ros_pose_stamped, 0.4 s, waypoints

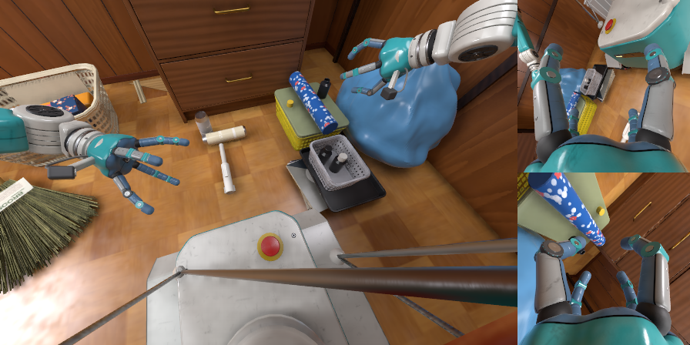R 507 -398 306, 69 32 -65, 66 9 74, 67, tips 0 -41 123, 39 0 123, 0 39 123, -39 0 123. L 356 103 281, -51 -81 -30, -81 57 -14, 126, tips 0 73 123, 73 0 123, 0 -73 123, -73 0 123. Camera 146 -20 576, 47 -15 -87, -30 -95 0
right_pose: {position: {x: 0.5067, y: -0.3985, z: 0.3060}, orientation: {x: 0.563, y: 0.713, z: 0.372, w: 0.188}}
right_gripper: {position: 0.0666}
right_thumb: {thumb_x: 0.0000, thumb_y: -0.0409, thumb_z: 0.1231}
right_index: {index_x: 0.0390, index_y: 0.0000, index_z: 0.1233}
right_middle: {middle_x: 0.0000, middle_y: 0.0391, middle_z: 0.1233}
right_ring: {ring_x: -0.0388, ring_y: 0.0000, ring_z: 0.1233}
left_pose: {position: {x: 0.3564, y: 0.1027, z: 0.2813}, orientation: {x: 0.333, y: -0.732, z: 0.323, w: 0.498}}
left_gripper: {position: 0.1261}
left_thumb: {thumb_x: 0.0000, thumb_y: 0.0727, thumb_z: 0.1231}
left_index: {index_x: 0.0728, index_y: 0.0000, index_z: 0.1231}
left_middle: {middle_x: 0.0000, middle_y: -0.0728, middle_z: 0.1231}
left_ring: {ring_x: -0.0728, ring_y: 0.0000, ring_z: 0.1231}

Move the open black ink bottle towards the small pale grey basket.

right_pose: {position: {x: 0.5812, y: -0.4253, z: 0.2645}, orientation: {x: 0.443, y: 0.818, z: 0.255, w: 0.264}}
right_gripper: {position: 0.0663}
right_thumb: {thumb_x: 0.0000, thumb_y: -0.0395, thumb_z: 0.1231}
right_index: {index_x: 0.0401, index_y: 0.0000, index_z: 0.1234}
right_middle: {middle_x: 0.0000, middle_y: 0.0401, middle_z: 0.1234}
right_ring: {ring_x: -0.0397, ring_y: 0.0000, ring_z: 0.1234}
left_pose: {position: {x: 0.3563, y: 0.1026, z: 0.2812}, orientation: {x: 0.333, y: -0.732, z: 0.323, w: 0.498}}
